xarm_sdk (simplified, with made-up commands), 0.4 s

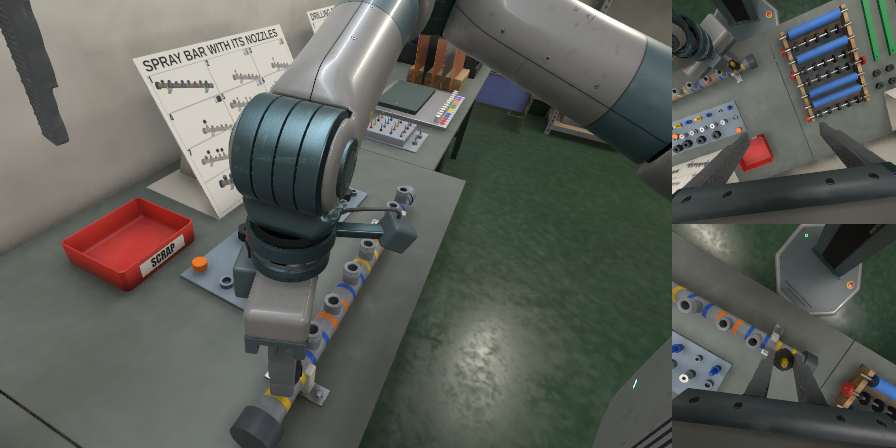R 402 73 87, 0 0 -100, -57 82 0, 33. L 594 222 319, 0 0 -100, 0 100 0, 128. Base. Camera 243 244 470, 45 -65 -61, -77 -63 10
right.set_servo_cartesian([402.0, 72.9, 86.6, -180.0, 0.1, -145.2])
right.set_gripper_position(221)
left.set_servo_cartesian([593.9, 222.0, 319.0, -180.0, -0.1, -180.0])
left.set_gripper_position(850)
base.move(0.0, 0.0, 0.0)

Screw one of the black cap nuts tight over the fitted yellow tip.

right.set_servo_cartesian([402.7, 72.9, 86.7, -179.9, 0.1, -204.2])
right.set_gripper_position(155)
left.set_servo_cartesian([593.7, 222.1, 319.1, -180.0, -0.2, -180.0])
base.move(-0.1, 0.0, 0.0)
